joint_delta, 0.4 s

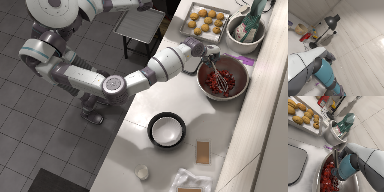R joints 130 7 -97 68 79 -51 2, 918 198 138, 27 -17 -95, 52 85 0, 0, tips 26 45 152, 26 72 154, 9 55 79. L joints 72 45 11 133 33 -93 118, 684 407 459, 88 -47 -10, -45 -88 17, 119, tips 21 14 152, 30 -130 154, 6 -130 154. Torso joints 361. Camera 1028 -695 1581, -25 36 -90, 91 39 -9

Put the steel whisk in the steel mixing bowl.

R474502509490510507488500t501532487i504468484m500500500 Lt500500500
